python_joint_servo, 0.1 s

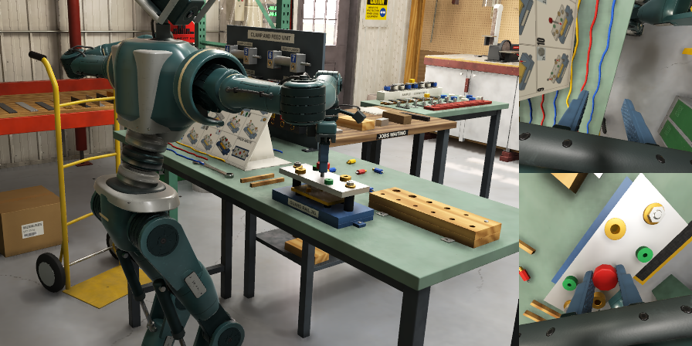R joints 41 93 -39 134 -87 90 81, 296 -350 117, 1 0 -100, -62 -79 0, 32. L joints 102 107 -80 139 -76 107 -57, 227 393 181, 0 0 -100, -100 0 0, 50. Torso joints 417. Base. Camera -678 -1403 506, 57 77 -28, 81 -59 3
right.servo_j([0.713, 1.620, -0.677, 2.345, -1.522, 1.566, 1.406])
right.gripper.move(0.032)
left.servo_j([1.777, 1.875, -1.403, 2.418, -1.331, 1.860, -1.003])
left.gripper.move(0.050)
torso.move(0.417)
base.move(0.000, 0.000, 0.000)

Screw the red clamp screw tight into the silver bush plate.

right.servo_j([0.702, 1.641, -0.674, 2.344, -1.517, 1.533, 1.862])
right.gripper.move(0.000)
left.servo_j([1.777, 1.874, -1.402, 2.419, -1.330, 1.861, -1.000])
